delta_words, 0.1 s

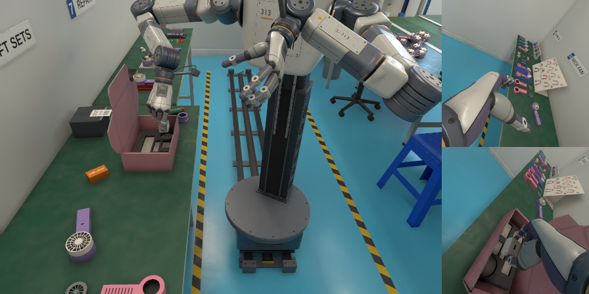R -201 565 895, -17 98 8, -2 8 -100, 23, tips 15 20 124, 15 72 126, 6 45 63, -10 42 56, -22 41 51. L 32 270 605, -87 47 -18, -32 -23 92, 96, tips 15 12 123, 21 -106 124, 4 -106 125, -13 -107 122, -28 -104 102. Camera 671, 0 60 80, 100 0 0

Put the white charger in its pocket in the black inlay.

R down 21 near 2 tipnear 1 cw 1 tipleft 1 close 15t501511498i501488498m500500500r500500500l500500500 L right 0
